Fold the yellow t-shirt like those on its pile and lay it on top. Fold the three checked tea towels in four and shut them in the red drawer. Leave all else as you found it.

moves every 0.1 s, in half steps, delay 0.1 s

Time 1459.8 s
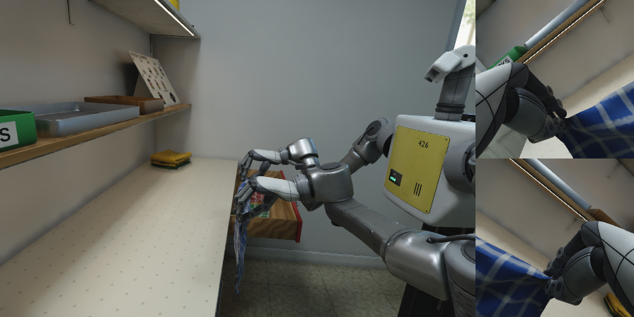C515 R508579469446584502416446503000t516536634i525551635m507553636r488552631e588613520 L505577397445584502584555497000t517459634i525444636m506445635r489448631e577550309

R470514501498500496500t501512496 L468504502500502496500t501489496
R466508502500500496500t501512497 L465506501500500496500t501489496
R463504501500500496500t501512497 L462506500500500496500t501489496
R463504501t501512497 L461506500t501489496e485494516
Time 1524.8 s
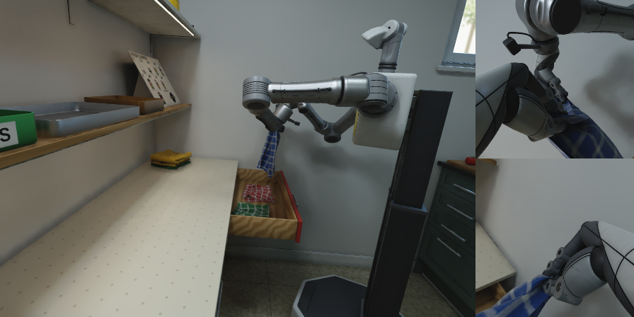C515 R559547658470594516456471585000t516536634i525551635m507553636r488552631e651560656 L559547616492572569476566429000t517460635i526448635m507447637r489449631e516505490

Rt501512496 Lt503477491
Rt501512496 Lt503477491
Rt501512496 Lt503477491
Rt501512497 Lt503477491
Rt501512497 Lt503477491
Rt501512496 Lt503477491
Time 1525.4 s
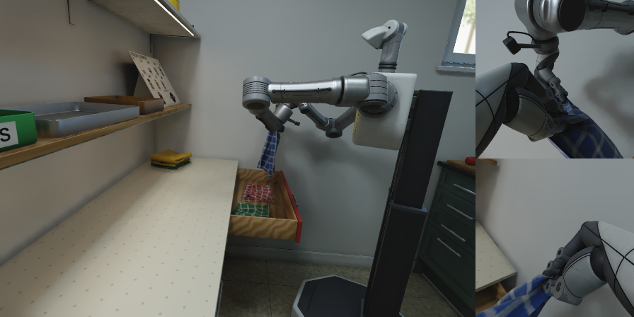C515 R559547658470594515456472585000t516536634i525551635m507553636r488552631e654553661 L559547616492572569476566429000t517460635i526448635m507447637r489449631e516505490

Rt501512496 Lt503477491
R501500497499502498500t501512496 L501500497499500498500t503477491
R501502497496504495500t501512497 L501502497t503477491
R500502496495506494500t501512497 L501504497498500496500t503477491
R498502496495508494500t501512497 L500504496498500496500t503477491
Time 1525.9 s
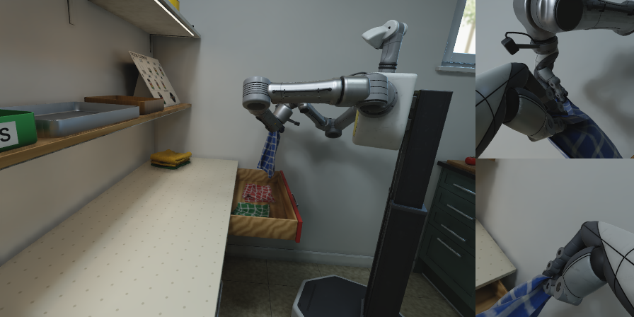C515 R559548658472595514457475587000t516536634i525551635m507553636r488552631e653554661 L559548616493573568476565428000t517460635i526448635m507447637r489449631e516506490

R499504498494510492500t501512496 L500506496496498495500t503477491
R499506498493510490500t501512496e476492500 L503506497496498495500t503477491
R498506496493510490500t501512496e482476513 L503506497498500495500t503477491
R500506496494510492500t501512496e489458525 L501506497498500495500t503477491
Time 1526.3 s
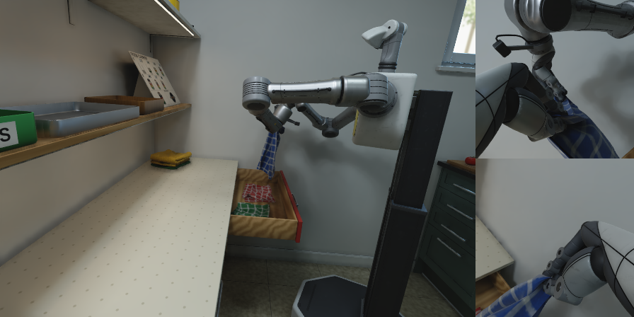C515 R559549658479597511462482591000t516536634i525551635m507553636r488552631e648553660 L559550616495575566479564426000t517460635i526448635m507447637r489449631e516506491

R498504496494510492500t501512497e494438536 L500506496498498495500t503477491
R500504500491510491500t501512497e497426537 L503506497496498495500t503477491
R502506499491510491500t501512497e496434530 L503506497496500495500t503477491
R502506499491510491500t501512496e490444522 L501506497498500495500t503477491
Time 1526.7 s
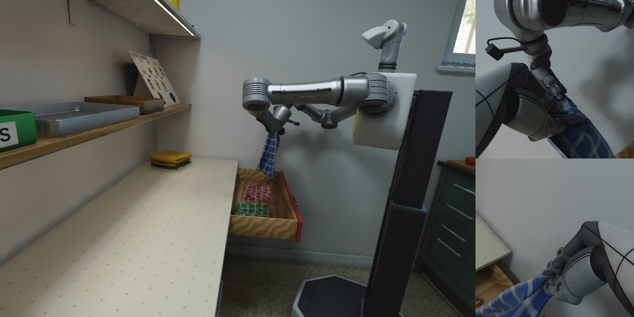C515 R559551658486599507468489594000t516536634i525551635m507553636r488552631e647541667 L559552616497577564483563424000t517460635i526448635m507447637r489449631e516506491

R501504497491510491500t501512496e488452517 L500506496498498495500t503477491
R499504498493510490500t501512496e486454513 L500504496498498495500t503477491
R499506498493510490500t501512496e484462509 L501504497496500495500t503477491
R501506497491510491500t501512496e486464508 L501506497496500495500t503477491
